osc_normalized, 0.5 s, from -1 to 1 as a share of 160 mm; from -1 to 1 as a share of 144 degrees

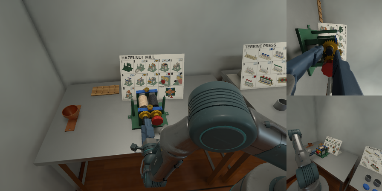R 418 450 127, 100 -2 0, 0 -34 94, 33. Base. Camera -32 505 713, 74 -6 -67, -10 -99 -2

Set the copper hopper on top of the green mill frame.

[0.138, 0.073, 0.357, 0.073, 0.097, -0.069, 0.27, 0.000, 0.000, 0.000]
